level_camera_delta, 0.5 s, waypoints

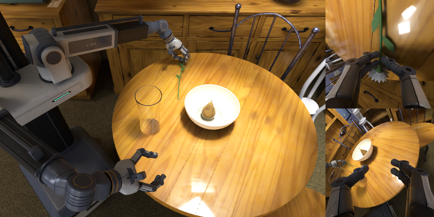R -20 681 327, 70 51 50, 25 48 -84, 50, tips 0 -34 145, 12 33 146, -12 33 147. L 124 905 1115, 56 82 -9, -77 56 30, 2, tips 0 10 145, 12 -8 146, -12 -8 146. Camera 1692, 0 77 63, 100 0 0

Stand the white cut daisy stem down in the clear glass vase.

R500500500t500500500i500500500m500500500 L481339420512501495498t500495498i500505498m500504498
